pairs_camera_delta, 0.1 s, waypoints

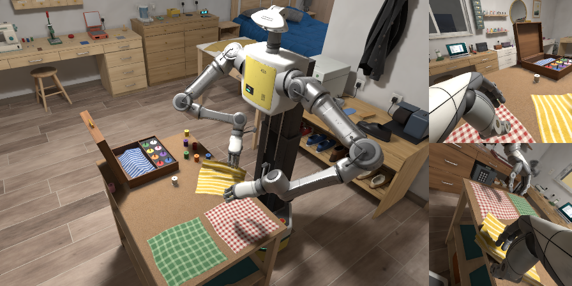R 115 108 1512, -3 80 59, -25 57 -78, 36, tips 14 25 134, 25 77 136, 7 76 135, -12 78 131. L 83 230 1264, -30 43 85, 93 -5 35, 36, tips 14 -24 134, 25 -77 136, 7 -76 135, -12 -77 132. Base. Camera 1054, 2 -81 -59

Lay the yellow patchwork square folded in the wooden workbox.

R: position x=-2 y=+15 z=+11 rotation rx=-0.5 ry=+0.2 rz=-0.2 grip=+1 thumb thumb_x=+0 thumb_y=+0 thumb_z=+1 index index_x=+0 index_y=+0 index_z=+0 middle middle_x=+0 middle_y=+0 middle_z=+0 ring ring_x=+0 ring_y=+0 ring_z=+0 | L: position x=+1 y=+0 z=+0 rotation rx=-0.3 ry=+0.0 rz=+0.3 grip=+1 thumb thumb_x=+0 thumb_y=+0 thumb_z=+0 index index_x=+1 index_y=+0 index_z=+1 middle middle_x=+0 middle_y=+0 middle_z=-1 ring ring_x=+0 ring_y=+0 ring_z=-1 | base forward=+0 left=+0 turn_left=+0.0
